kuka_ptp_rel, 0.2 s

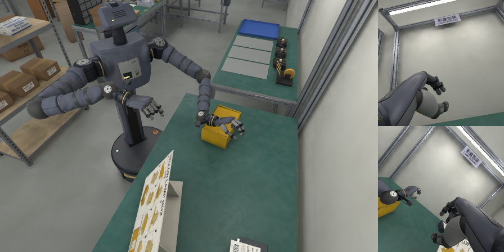R joints 93 55 -79 122 52 -42 46, 560 -85 1132, 48 31 -82, 64 52 57, 28, tips 15 17 125, 15 77 125, 6 43 74, -10 40 66, -21 39 59. L joints 66 30 -81 73 145 67 -52, 790 234 1003, 91 11 -39, -30 -45 -84, 23, tips 15 -28 124, 23 -66 125, 6 -66 125, -10 -40 66, -21 -39 60. Torso joints 660. Base. Camera 1197 -391 1797, -55 42 -72, 59 80 2

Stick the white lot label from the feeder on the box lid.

R: PTP_REL {A1 0.15, A2 -0.43, A3 -0.13, A4 -0.27, A5 0.01, A6 -0.31, A7 -0.26}
R: GRIP(28.3)
L: PTP_REL {A1 -0.01, A2 0.06, A3 0.01, A4 -0.06, A5 0.00, A6 -0.11, A7 0.06}
SET_base({forward 0.1, left 0.0, turn_left -1.63})
